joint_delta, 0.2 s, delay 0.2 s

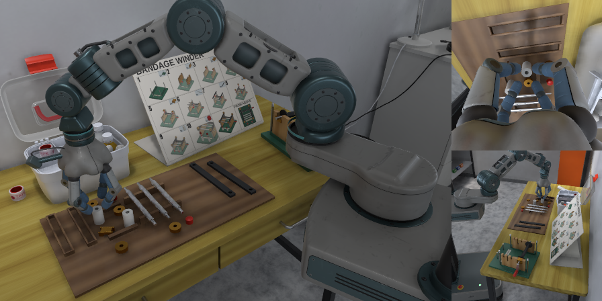R joints 10 -40 52 74 0 54 104, 641 207 74, 0 0 -100, 26 -97 0, 36, tips 0 -28 157, 28 0 157, 0 27 157, -27 0 157. Torso joints 581. Base. Camera 33 637 624, 44 -73 -52, -86 -52 0

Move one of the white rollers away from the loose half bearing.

R501498503503500490500499i500500500m500500500r500500500 B500500500
